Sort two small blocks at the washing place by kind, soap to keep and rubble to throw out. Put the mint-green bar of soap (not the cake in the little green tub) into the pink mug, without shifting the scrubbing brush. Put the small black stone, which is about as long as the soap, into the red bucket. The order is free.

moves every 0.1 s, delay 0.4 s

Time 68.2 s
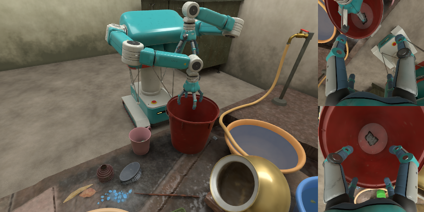C534 R543624445500600501523501403104t500441623i559500623m500559623r441500623e471557441 L539572484500600500411500455126t500573623i573500623m500427623r427500623e603542508

hold
hold
hold
hold
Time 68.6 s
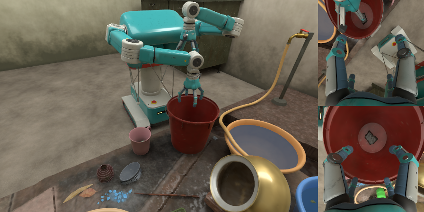C534 R543621444500600500522500403104t500441623i559500623m500559623r441500623e471555440 L539572484500600500411500455126t500573623i573500623m500427623r427500623e603542508

hold
hold
hold
hold
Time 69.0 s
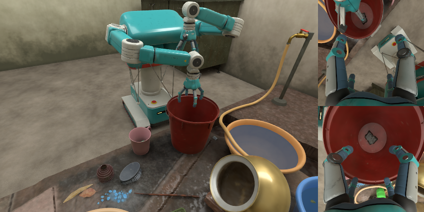C534 R543621444500600500522500403104t500441623i559500623m500559623r441500623e471555440 L539572484500600500411500455126t500573623i573500623m500427623r427500623e603542508

hold
hold
hold
hold
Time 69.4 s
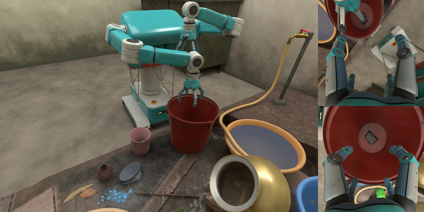C534 R543621444500600500522500403104t500441623i559500623m500559623r441500623e471555440 L539572484500600500411500455126t500573623i573500623m500427623r427500623e603542508

done
